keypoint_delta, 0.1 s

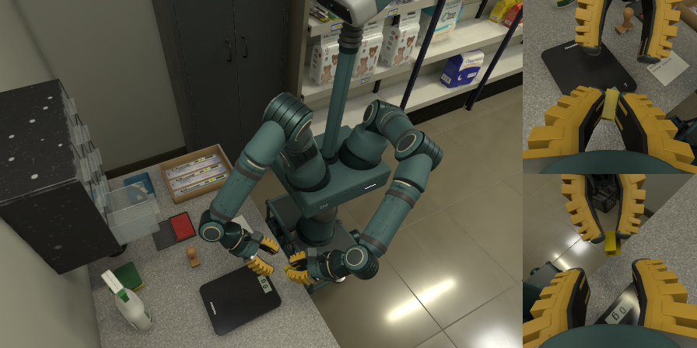R 21 884 459, 77 60 -19, -24 0 -97, 42. L 85 895 438, -80 57 20, 24 0 97, 12. Camera 1990, 0 75 66, 100 0 0

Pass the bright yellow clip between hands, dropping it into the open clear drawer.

R502503499500500497502500505 L499496508499500496501500504
